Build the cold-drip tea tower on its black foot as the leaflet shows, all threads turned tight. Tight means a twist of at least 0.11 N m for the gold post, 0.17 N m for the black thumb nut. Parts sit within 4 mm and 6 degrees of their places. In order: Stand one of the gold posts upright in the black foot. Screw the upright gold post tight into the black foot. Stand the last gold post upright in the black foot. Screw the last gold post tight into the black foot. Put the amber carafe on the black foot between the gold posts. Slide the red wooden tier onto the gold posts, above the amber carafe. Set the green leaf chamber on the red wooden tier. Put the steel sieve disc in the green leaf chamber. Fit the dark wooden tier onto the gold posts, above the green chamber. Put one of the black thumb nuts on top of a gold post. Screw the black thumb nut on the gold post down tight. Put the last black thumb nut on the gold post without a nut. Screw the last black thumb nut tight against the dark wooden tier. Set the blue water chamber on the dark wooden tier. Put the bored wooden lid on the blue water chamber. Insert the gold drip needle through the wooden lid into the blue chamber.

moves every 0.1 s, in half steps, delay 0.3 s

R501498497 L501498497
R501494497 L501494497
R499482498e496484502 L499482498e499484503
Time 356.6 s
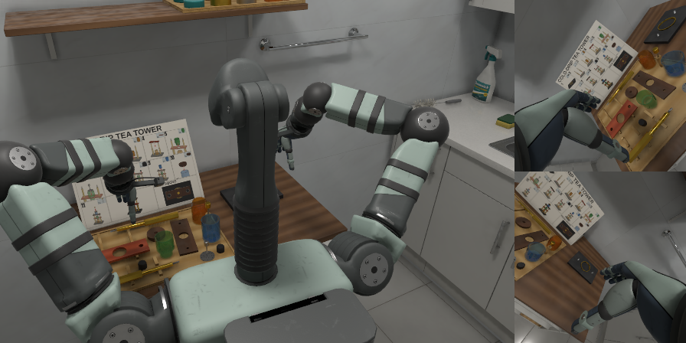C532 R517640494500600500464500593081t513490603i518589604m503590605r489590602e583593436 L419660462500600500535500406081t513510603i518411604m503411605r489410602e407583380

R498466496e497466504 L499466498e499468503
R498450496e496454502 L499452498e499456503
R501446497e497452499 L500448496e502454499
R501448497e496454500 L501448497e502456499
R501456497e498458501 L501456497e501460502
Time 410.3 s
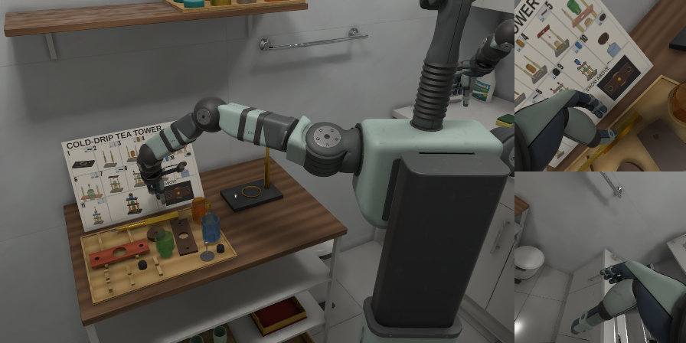C532 R651616544500600500501500600081t513490603i518589604m503590605r489590602e699569475 L417703528516598491543485411030t513482605i520439605m506440605r492466556e470611488

hold
hold
hold
hold
hold
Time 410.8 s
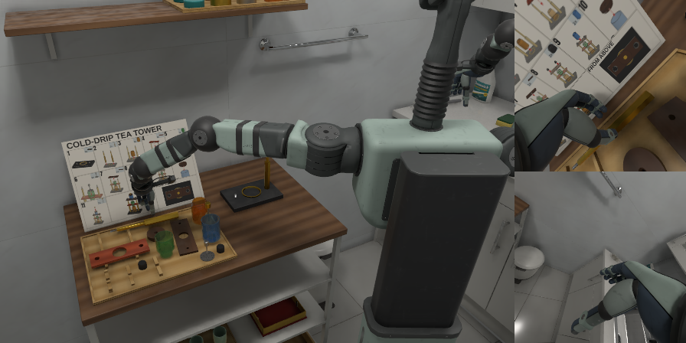C532 R652616545500600500501500600081t513490603i518589604m503590605r489590602e699569475 L412708525514598489545484412030t513482605i520439605m506440605r492466556e469619485

hold
L504496500
hold
L504496500
hold
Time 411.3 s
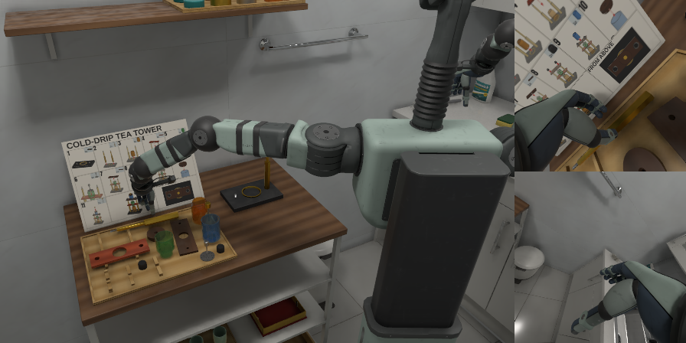C532 R651616545500600500501500600081t513490603i518589604m503590605r489590602e699569475 L412708525514598489545484412030t513482605i520439605m506440605r492466556e469619486

hold
L504526496502498499500
L507550492
L506554490502498499500
L506540495
L504522496
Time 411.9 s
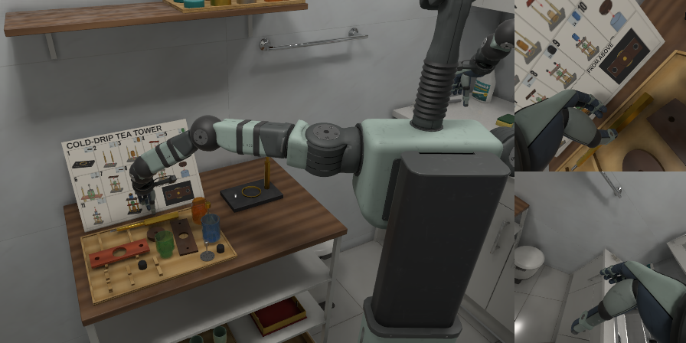C532 R652616544500600500501500600081t513490603i518589604m503590605r489590602e699569475 L413710526514598490545484412030t513482605i520439605m506440605r492466556e469620485

hold
hold
Lm500498500
Lt500498500i500501500m500501500
Lt500495500i500505500m500504500
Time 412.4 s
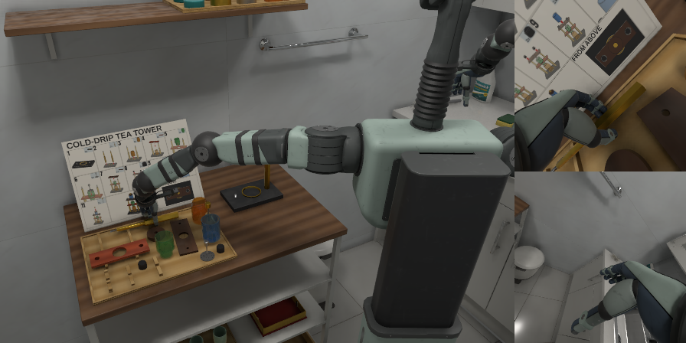C532 R652616544500600500501500600081t513490603i518589604m503590605r489590602e699569475 L413718524514599490546485412030t513482605i520439605m506441605r492466556e469629483

L502498499t500495500
Lt500495500i500505500m500504501
Lt500496500i500505500m500504500
Lt500496500i500505500m500505500
Lt500499500i500501500m500501500
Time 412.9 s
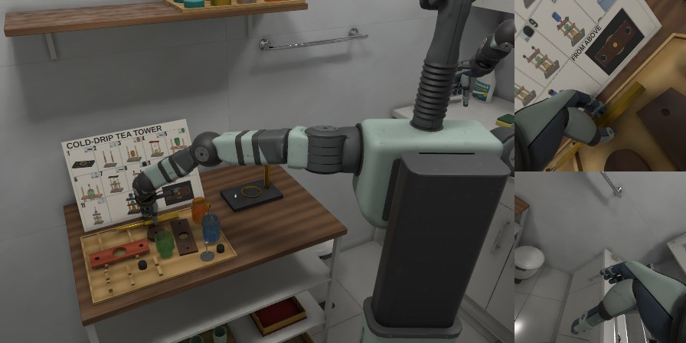C532 R651616545500600500501500600081t513490603i518589604m503590605r489590602e699569475 L413718525514599490546485412021t513478605i520444605m506444605r492466556e469629483

Lt501491498i499503499m499503499r500500499
Lt501483494i499506497m499506497r500500497
Lt502479492i499509497m499508496
L502494499t502482493m500508496
L502480499i499510497m500509497r500500498
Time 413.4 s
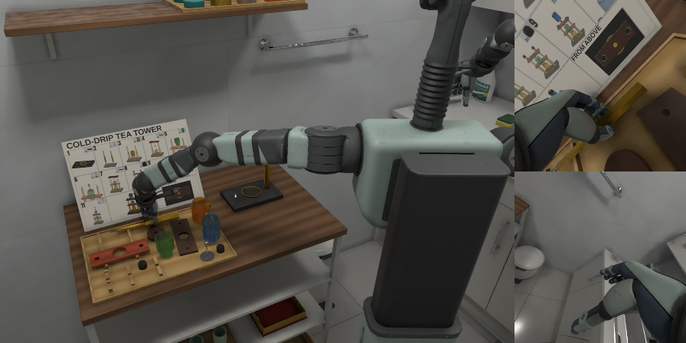C532 R651616544500600500501500600081t513490603i518589604m503590605r489590602e699569475 L413718524514599490546485412016t513475605i520446605m505447605r492466555e469629483

L504466500t500494498i499508497r500500498
L507450501499502503500i499507498r500500498
L508440503496506506500t499495499r500500498
R504500498 L513434509495512513500t500494498m500503499r500500498
L526428521491522527500t500493498i499506498r500500498
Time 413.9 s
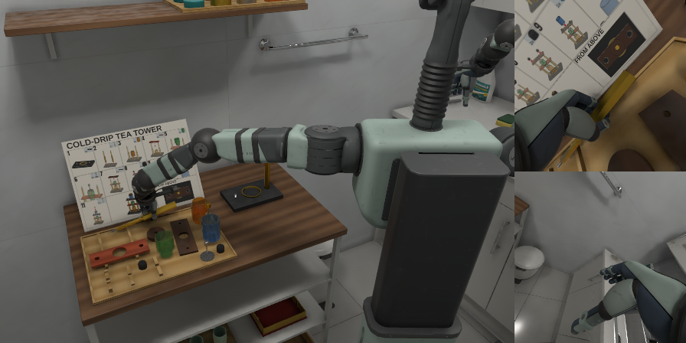C532 R651616545500600500501500600081t513490603i518589604m503590605r489590602e699569475 L414715525514598490546485412000t514462600i519454603m505455602r492466551e469622485

L535422530486532538500m500504499r500499498
L543416537485538546500t500492498
L550422538487540546500i499507498m500504498r500499499
L558430540493540548500r500499499
L567444540495540549500t500491497m499505498
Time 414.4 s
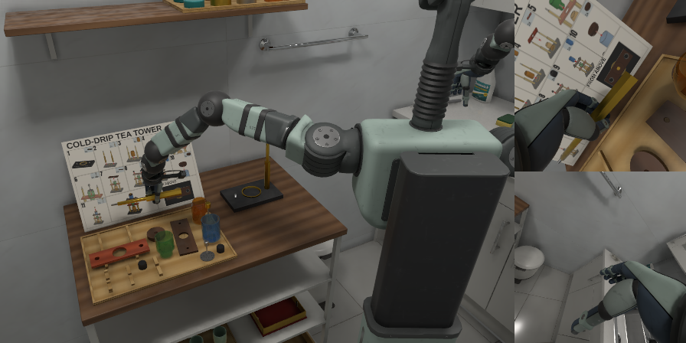C532 R651616544500600500501500600081t513490603i518589604m503590605r489590602e699569475 L418700529495598483534486407000t513463601i519454603m505456603r492466549e476603497

L579460541500542549500i498508497
L589476540502542548500
L594490536505542547500t501490496
L597500532510542547500m500505497
L597508528514542547500
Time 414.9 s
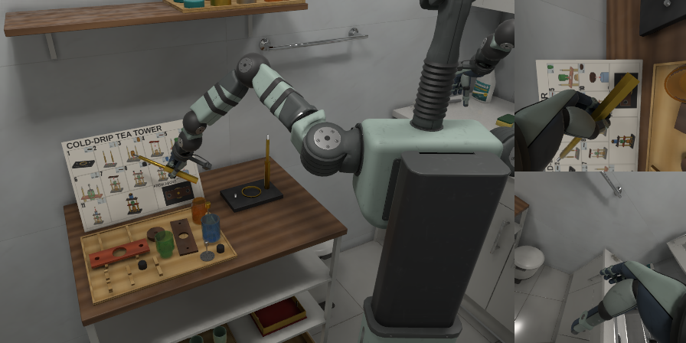C532 R652616545500600500501500600081t513490603i518589604m503590605r489590602e699569475 L434683541444582490501489401000t513463602i520454604m505457603r492464547e504586518

L594512527518542545500
L594514527522542545500
L590514524525542541500
L594516523529542539500
L591520522531542536500
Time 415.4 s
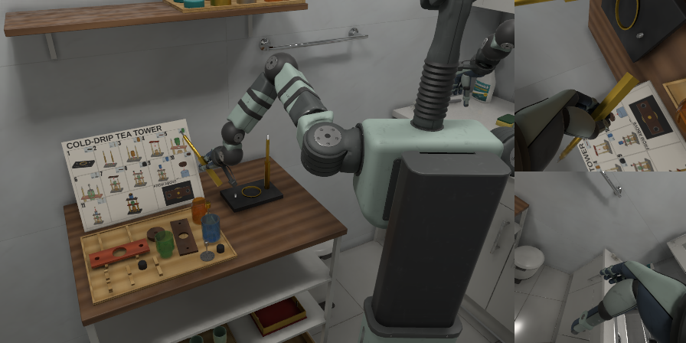C532 R652616545500600500501500600081t513490603i518589604m503590605r489590602e699569475 L458683550418551524468493405000t513463602i519454604m505457603r492464547e520596529

L575528516529534528500
L552540510523526520500t500491497m500506497
L523540506
L507534501504504504500
L500518500
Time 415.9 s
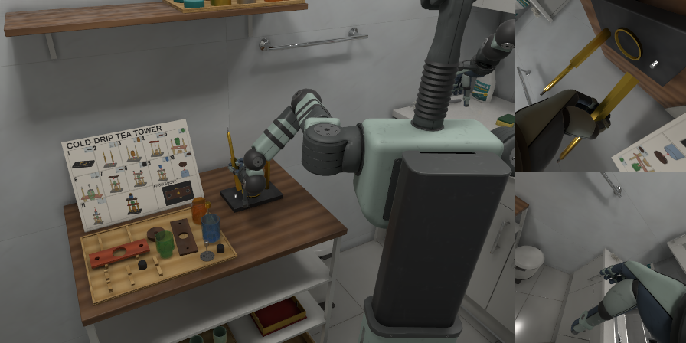C532 R652616545500600500501500600081t513490603i518589604m503590605r489590602e699569475 L479688557421515560440499420000t513463602i519454604m505457603r492464547e535624533

hold
hold
hold
hold
hold
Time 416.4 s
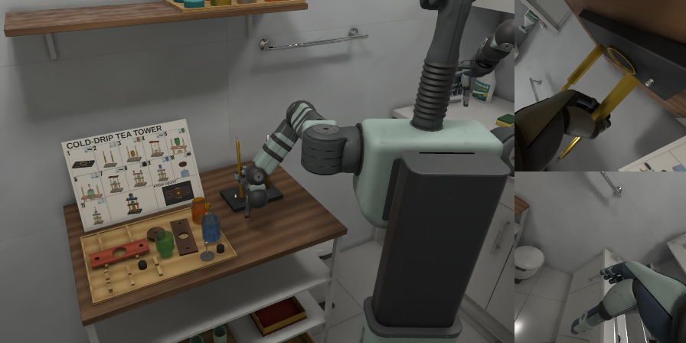C532 R652616545500600500501500600081t513490603i518589604m503590605r489590602e699569475 L481694558423510563437500422000t513464603i519455604m505458603r492464547e533627533

L497500499
hold
L498500496m499507496
hold
hold
L497498499502500499500
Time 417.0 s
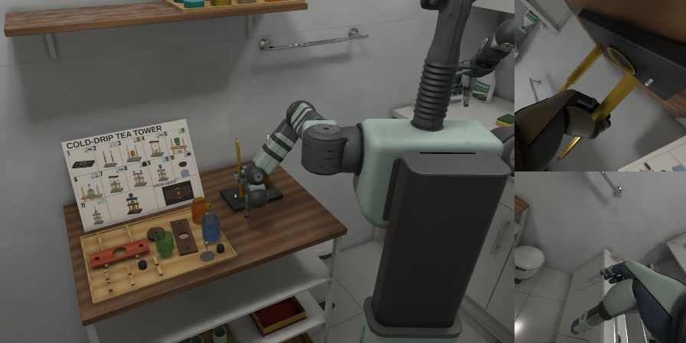C532 R652616545500600500501500600081t513490603i518589604m503590605r489590602e699569475 L481694558423510563437500422000t513464603i519455604m505458603r492464547e532627533

L489498505508500503500
L479498512517500507500
L474500515521500510500
L476502514520500508500
L484500508512500505500
hold
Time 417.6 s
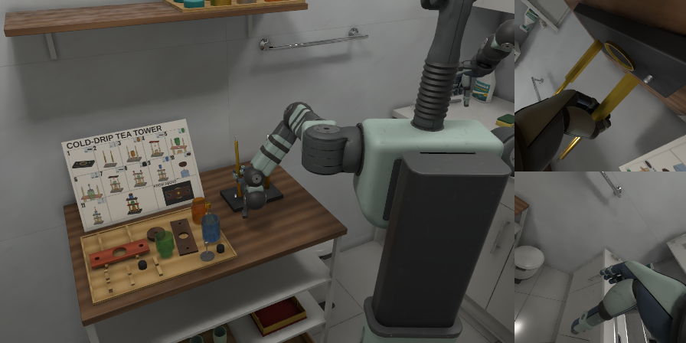C532 R652616545500600500501500600081t513490603i518589604m503590605r489590602e699569475 L478693560423502563437504423000t513464603i519455604m505458603r492464547e527630532

L501496497
hold
hold
hold
L500506500i499507498m499507495
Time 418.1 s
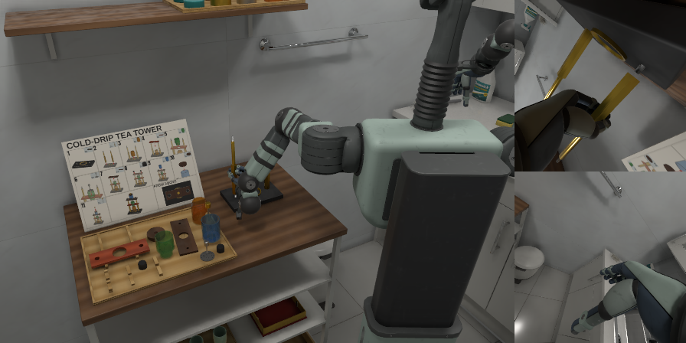C532 R652616545500600500501500600081t513490603i518589604m503590605r489590602e699569475 L475693562423495563437507423000t513464603i519455604m505458603r492464547e524632531

L502512499
L501516497501502502500
L502514499
L501512497
hold
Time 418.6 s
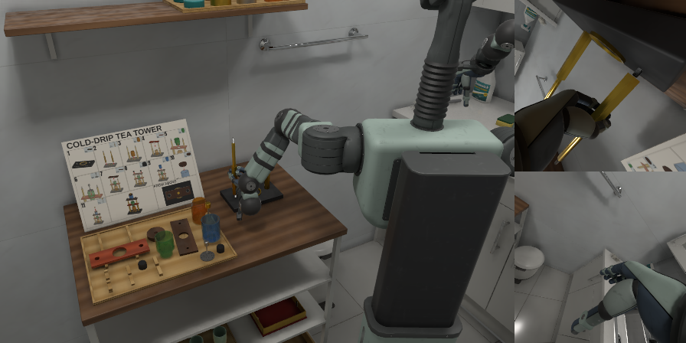C532 R652616545500600500501500600081t513490603i518589604m503590605r489590602e699569475 L475695562423495564436507423000t512464603i520455604m503459602r492464547e523633530

hold
Lt504490497i498508497
hold
L500504496
L500498496
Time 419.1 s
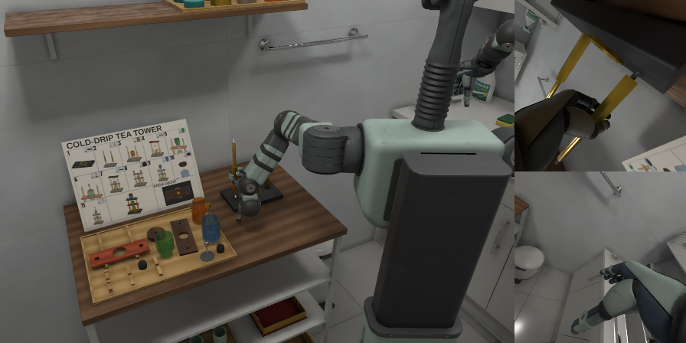C532 R652616544500600500501500600081t513490603i518589604m503590605r489590602e699569475 L475696562423494564436507424000t510464603i520455604m503458602r492464547e523634530

L501494497
L501490497
hold
hold
Lt501488495
